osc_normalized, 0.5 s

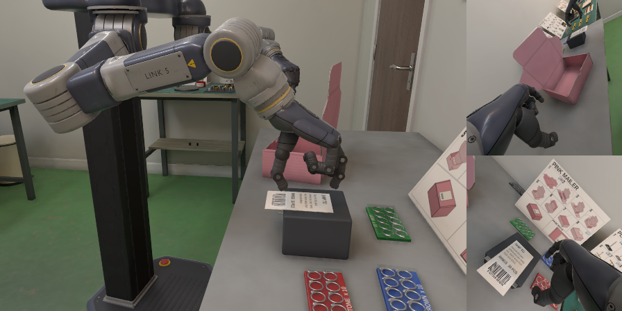R 545 -439 936, 1 1 -100, 94 34 1, 43, tips 15 7 120, 15 88 121, 6 43 74, -10 40 66, -22 39 60. L 396 219 966, 13 -12 -98, -74 65 -17, 47, tips 15 -5 124, 15 -89 124, 6 -44 74, -9 -40 66, -21 -39 59. Base. Camera 587 -973 1158, -28 91 -32, 96 29 -1

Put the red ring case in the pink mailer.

[0.244, -0.515, -0.073, 0.000, -0.001, -0.208, 0.03, 0.000, -0.015, 0.012, 0.000, 0.011, 0.013, 0.000, 0.000, 0.000, 0.000, 0.000, 0.000, 0.000, 0.000, 0.000, 0.000, 0.000, 0.000, 0.000, 0.000, 0.000, 0.03, 0.000, 0.000, 0.000, 0.000, 0.000, 0.000, 0.000, 0.000, 0.000, 0.000, 0.000, 0.000, 0.000, 0.000, 0.000, 0.000, 0.000, 0.000]
